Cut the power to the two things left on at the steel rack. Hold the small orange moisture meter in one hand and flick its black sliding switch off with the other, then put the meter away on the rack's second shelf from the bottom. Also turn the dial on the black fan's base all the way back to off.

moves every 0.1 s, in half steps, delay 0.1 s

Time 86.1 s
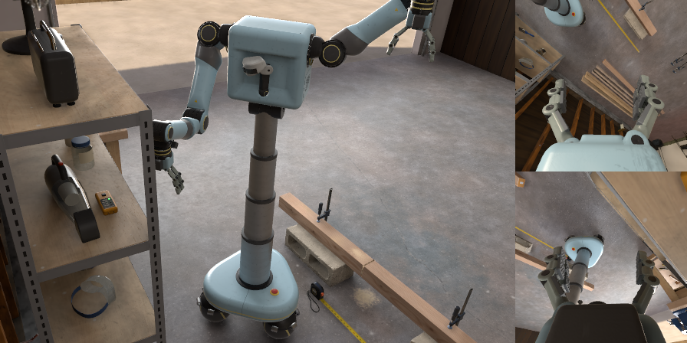C532 R431752609500600500403500526104e451720682 L626623618501600500597500474104e644592691

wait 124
R492500500498496499500 L502504501499496502493
R482500500493492498496 L505512503497492505486
R466500502489488497500 L511522501496486509500
R453502501484482496493 L513532501497480511486
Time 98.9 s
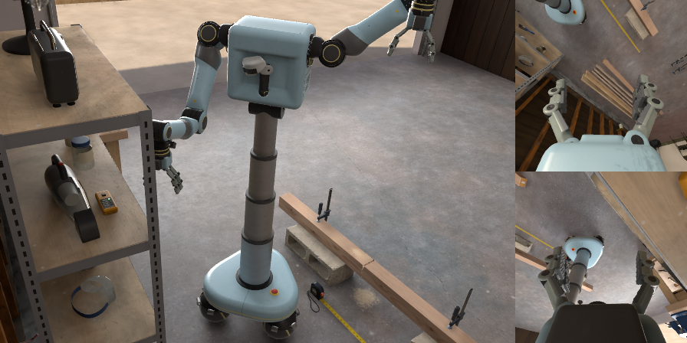C532 R430752609501600498403502523104e449720683 L626624618499600499597501477098e646594691

R441502502479476497500 L511546493498476515500
R433502502476472496500 L504558483497474519495
R431502503474470494500 L488568470499478523500
R429500505474470494496 L474574461504484526496
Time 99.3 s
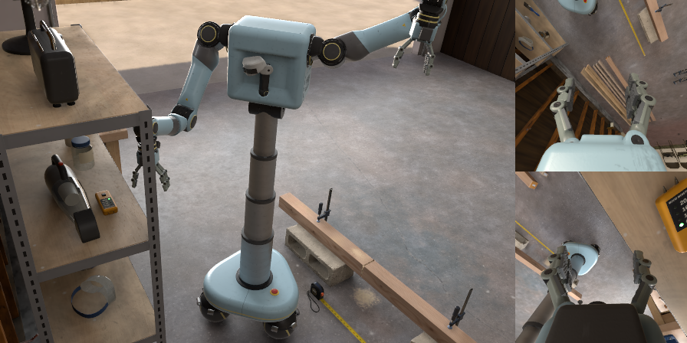C532 R418753609506599484400507506097e436721691 L629634616488599495599512494080e657612687

R430500507474472496500 L456578457507490527500
R430498507474472496500 L446578456509496527497
R433498511472472495500 L440578457509498527500e495598437
R434496514472474497495 L439574464511500528496e495566462
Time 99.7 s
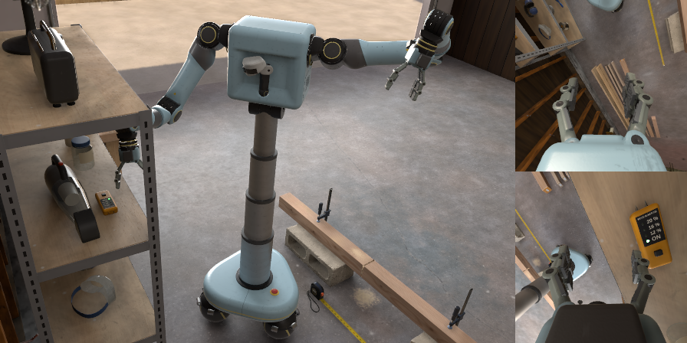C532 R403753610515594468402509482093e420718702 L620650607468595497595532503073e662635674

R444494514475480498500 L446562472508500525500e492554467
R453492512479484499500 L456550482507500519500e499510494
R459496510481486499500 L461544485507500519496e503474512
R457494509481486499500 L462548487509498520500e499516494
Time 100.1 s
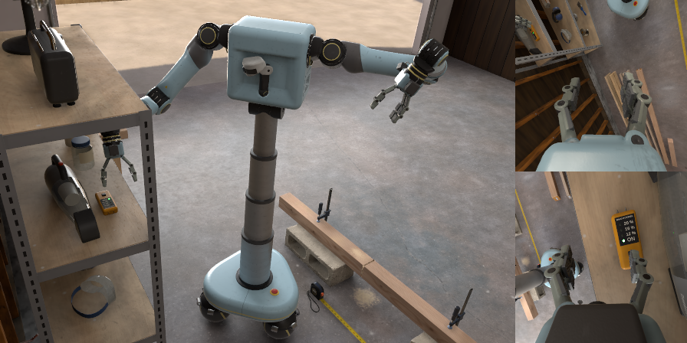C532 R390752613523586455406507465088e408713711 L608664601451587504587548506069e660647667

R455494509481486499500 L455556484510496522500e487584472
R456494507484488500500 L448564480510496524496e480602468
R466496504486492501500 L442572481513494528500
R476496504490496500500 L436578485515492529494
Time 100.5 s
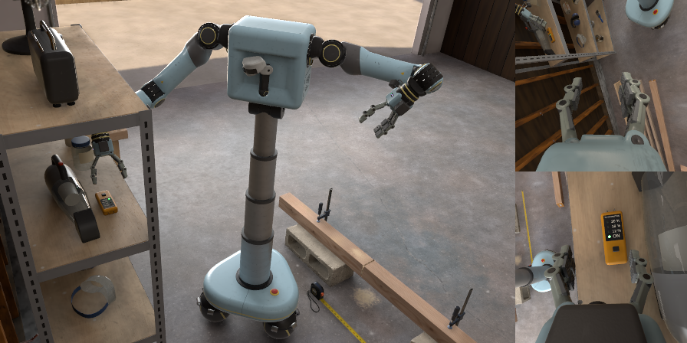C532 R381751614529579446411502455088e402708715 L599676598438578509578561512061e658659664

R489498505 L435580487517490527500
L434580483520490524492
R500500500500500500500 L433578479521488518500
L430572476519488512500
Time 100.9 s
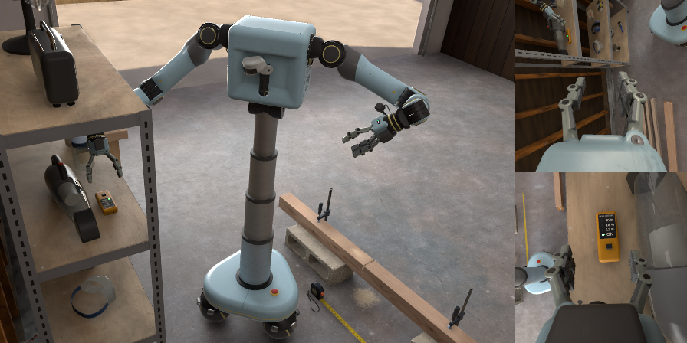C532 R378750615530577443411500454088e401707716 L585694595422562513563573526049e650681660

R500498500 L435560477518490506500
L441546480517492502500
L459530483512494499500
L475516490506496499500
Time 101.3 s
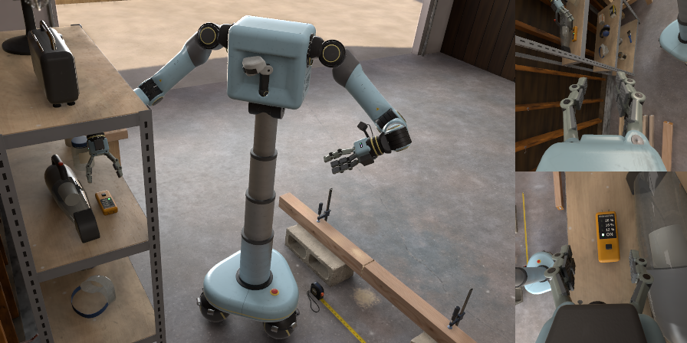C532 R378750615530577443411500454088e401707716 L571707589418555516556572541048e634700654

L491506496
hold
hold
hold
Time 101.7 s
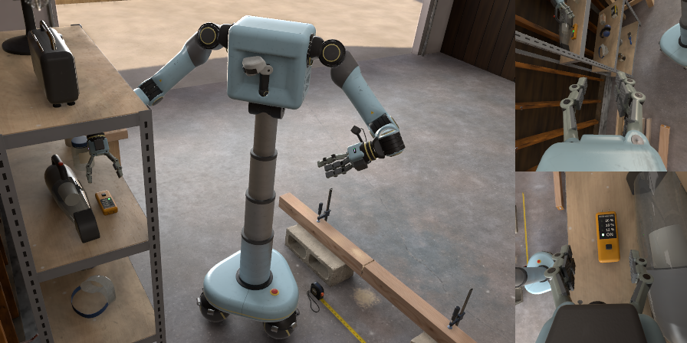C532 R378750615530577443411500454088e401707716 L568709588418555516555571544048e630703652

hold
hold
hold
hold
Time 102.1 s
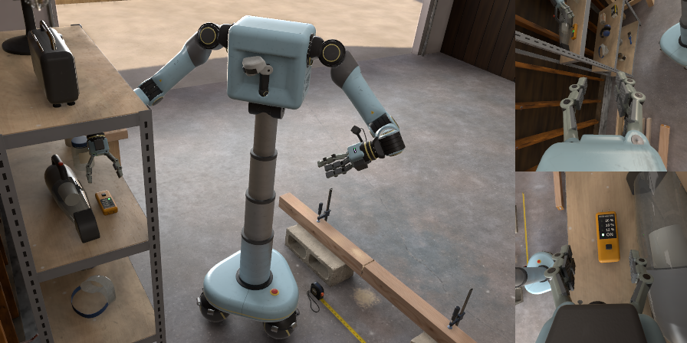C532 R378750615530577443411500454088e401707716 L568709588418555516555571543048e630702653

hold
hold
hold
hold
